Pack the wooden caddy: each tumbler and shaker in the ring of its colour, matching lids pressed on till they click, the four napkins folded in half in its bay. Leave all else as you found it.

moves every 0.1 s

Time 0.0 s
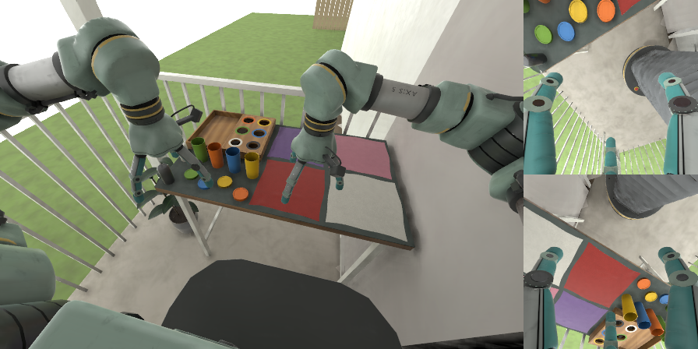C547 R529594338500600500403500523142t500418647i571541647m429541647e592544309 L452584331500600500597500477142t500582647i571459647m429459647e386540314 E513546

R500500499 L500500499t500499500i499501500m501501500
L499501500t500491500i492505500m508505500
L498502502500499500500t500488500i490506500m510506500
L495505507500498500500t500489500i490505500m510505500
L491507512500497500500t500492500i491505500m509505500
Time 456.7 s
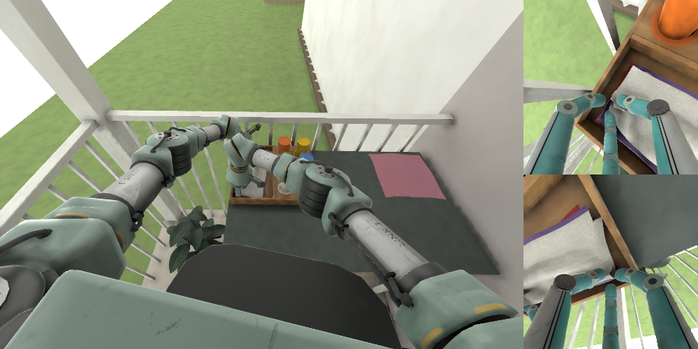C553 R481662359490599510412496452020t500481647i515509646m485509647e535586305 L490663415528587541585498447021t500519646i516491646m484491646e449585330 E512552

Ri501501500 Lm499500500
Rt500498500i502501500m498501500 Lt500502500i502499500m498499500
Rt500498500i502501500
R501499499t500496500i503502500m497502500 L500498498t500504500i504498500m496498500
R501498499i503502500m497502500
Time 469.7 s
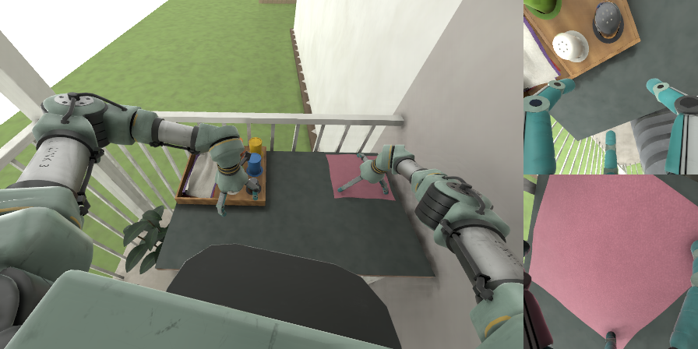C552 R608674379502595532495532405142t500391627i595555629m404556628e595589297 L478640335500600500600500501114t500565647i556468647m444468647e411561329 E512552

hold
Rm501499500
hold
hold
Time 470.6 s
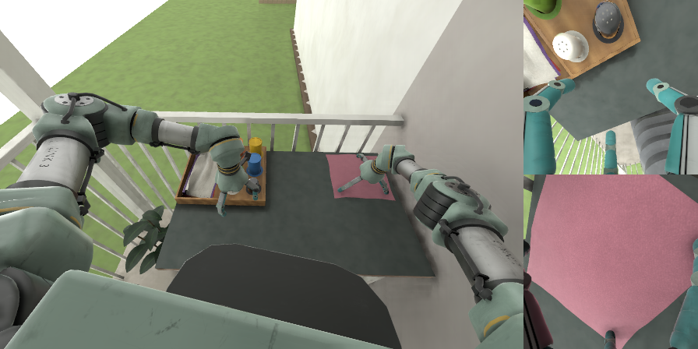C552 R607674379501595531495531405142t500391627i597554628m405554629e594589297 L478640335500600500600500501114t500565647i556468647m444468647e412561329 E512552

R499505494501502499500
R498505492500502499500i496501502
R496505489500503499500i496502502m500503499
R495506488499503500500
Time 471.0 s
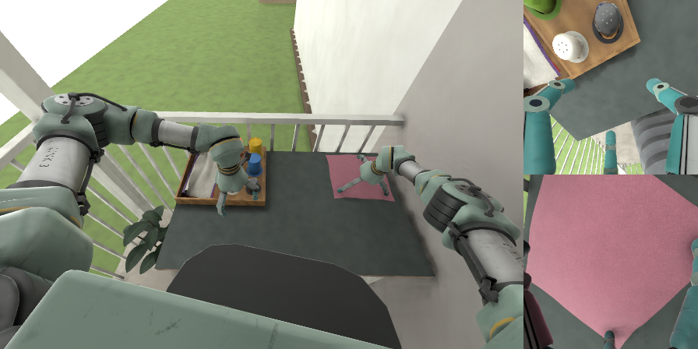C552 R607674377502595531493531405142t500391627i596554629m404553629e598589295 L478640335500600500600500501114t500565647i556468647m444468647e411561328 E512552

R494506488m500504498
R494506488499502500500m501504499
R494505488499503500500m501504499
R493506488m500505498
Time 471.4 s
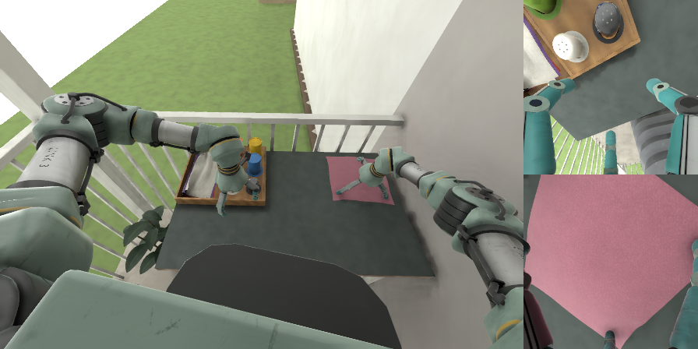C552 R606674374503596529490529405142t500391627i596555628m404553629e602588293 L478640335500600500600500501114t500565647i556468647m444468647e411561329 E512552

R493506488499503499500i496502501m500505498
R493506488
R493505488499503500500i496503501
R493506487499503500500i498504500m501504499
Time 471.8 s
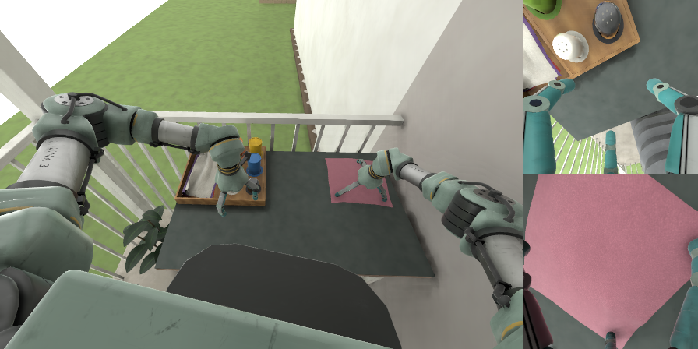C552 R604675371504596527488528405142t500391627i594553630m404556628e604587292 L478640335500600500600500501114t500565647i556468647m444468647e411561329 E512552

R493506487499504500500i499505499
R494506487499505500500i499505499m501503499
R494505488499506500500i499503499
R494505488499506500500m501503499
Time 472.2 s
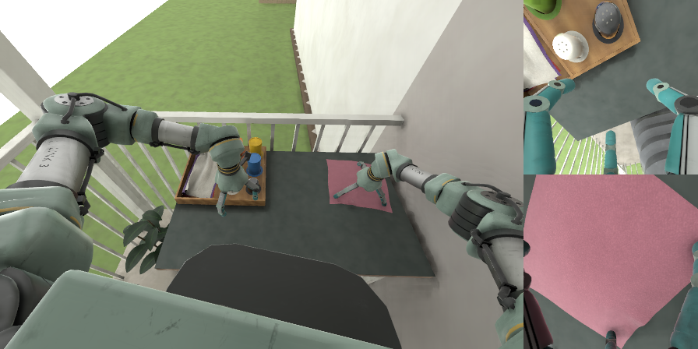C552 R602675368505597525482526405142t500391627i594557629m406555629e607587290 L478640335500600500600500501114t500565647i556468647m444468647e411561329 E512552

R494506488499505500500i499501500
R494506488499505500500i500501499m499503498
R494505488499506500500
R493505488499506499500i501502499
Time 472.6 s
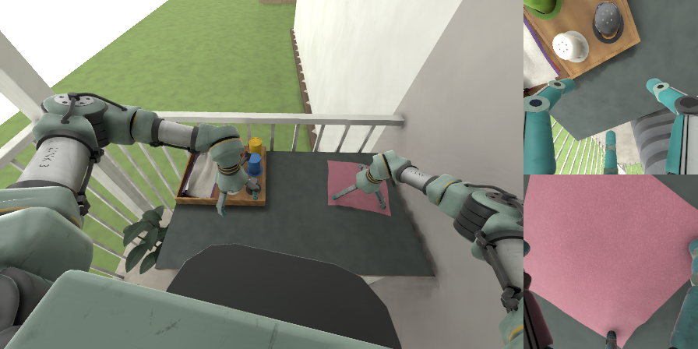C552 R601675364506597523476524406142t500391627i594554630m405556629e608586289 L478640335500600500600500501114t500565647i556468647m444468647e411561329 E512552

R493505488499506500500i501504498m499502498
R493505489499506500500m498502498
R494505489499506500500
R494504490499506499500
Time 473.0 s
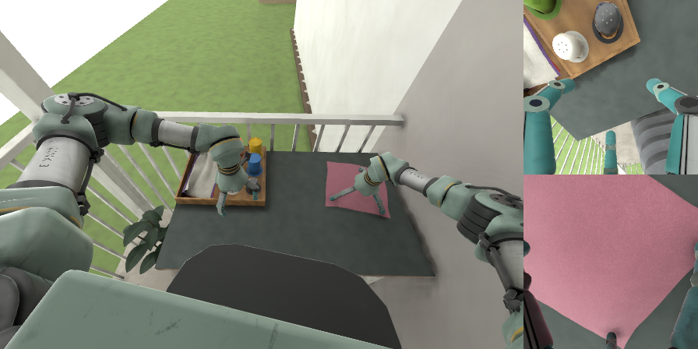C552 R599676361507598521469522407142t500391627i597557627m404557627e609586288 L478640335500600500600500501114t500565647i556468647m444468647e411561329 E512552

R493504490499506500500i498500501m499501499
R493504490499506500500
R493504489499506500500i499499501m500499500
R492504489499506500500m501499500
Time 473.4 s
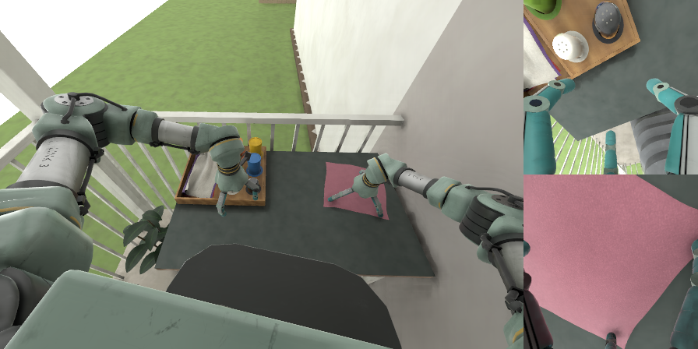C552 R598676359508598519464520409142t500391627i596555629m403557627e610586288 L478640335500600500600500501114t500565647i556468647m444468647e411561329 E512552

R492504490499506500500
R492505490499506500500
R492505490499506500500m498502498
R492505490499506500500m497503497
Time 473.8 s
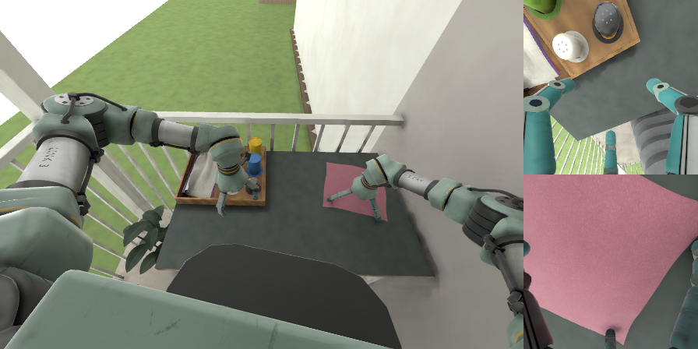C552 R595676356507598517456518412142t500391627i595556629m406554630e611586287 L478640335500600500600500501114t500565647i556468647m444468647e411561329 E512552

R492505490499505499500m496504496
R492503491499505499500
R492503490499506499500
R492504491499506500500
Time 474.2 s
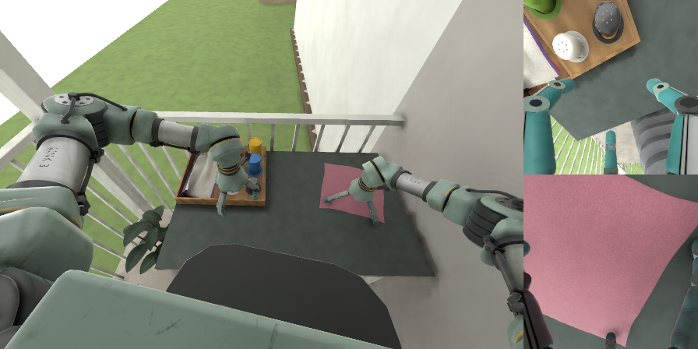C552 R594676354508599515452517414142t500391627i596555628m403556627e611586286 L478640335500600500600500501114t500565647i556468647m444468647e411561329 E512552

R492504491499506500500
R492504491498506501500
R492504491498506500500m501500500
R491504491499506500500
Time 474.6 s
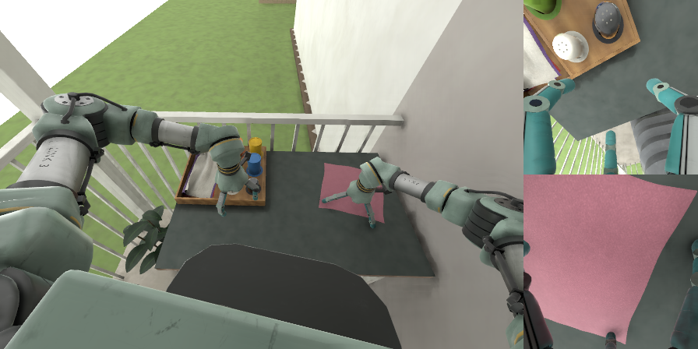C552 R591677351508599512445514418142t500391627i596555628m405555628e611587286 L478640335500600500600500501114t500565647i556468647m444468647e411561329 E512552

R491504491499506500500m501500500
R491504491499506500500
R491504491498505500500m498503497
R490504492499505499500m497503496
